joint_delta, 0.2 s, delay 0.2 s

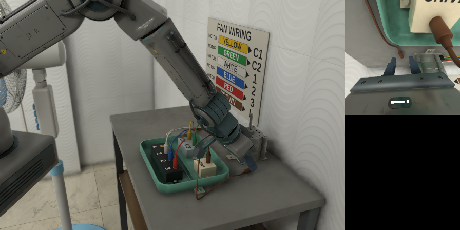R joints 84 53 14 93 52 5 102, 297 -629 33, 36 -44 -82, 77 63 0, 36. Torso joints 552. Base. Camera -452 -597 491, 89 22 -40, 24 -97 0

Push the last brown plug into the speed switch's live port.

R531529522475462540446487 B500500500
